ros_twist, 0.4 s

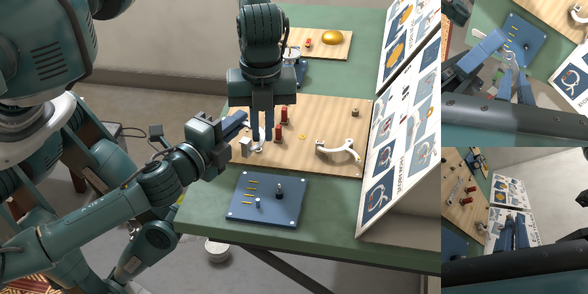R 469 23 961, 22 97 0, 1 0 100, 5. L 526 -5 968, -1 -3 -100, 89 45 -2, 11. Base. Camera 892 -768 1641, -39 66 -64, 89 45 -8

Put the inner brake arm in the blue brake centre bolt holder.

right_twist: {linear: {x: 0.000, y: 0.000, z: 0.000}, angular: {x: 0.00, y: 0.00, z: 0.00}}
right_gripper: {position: 0.003}
left_twist: {linear: {x: 0.000, y: 0.000, z: 0.000}, angular: {x: 0.00, y: 0.00, z: 0.00}}
left_gripper: {position: 0.023}
cmd_vel: {linear: {x: 0.000, y: 0.000}, angular: {z: 0.000}}
